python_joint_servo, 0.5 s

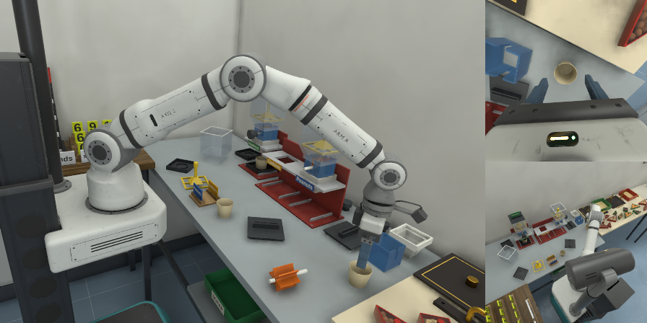R joints 48 53 70 0 57 16, 509 -501 94, 0 0 -100, -90 -43 0, 74. Torso joints 454. Base. Camera -147 -845 585, 56 74 -38, 82 -57 7
arm.servo_j([0.840, 0.920, 1.224, 0.000, 0.998, 0.281])
arm.gripper.move(0.074)
torso.move(0.454)
base.move(0.000, 0.000, 0.000)

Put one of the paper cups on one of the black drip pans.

arm.servo_j([0.838, 0.984, 1.229, 0.000, 0.929, 0.284])
arm.gripper.move(0.067)
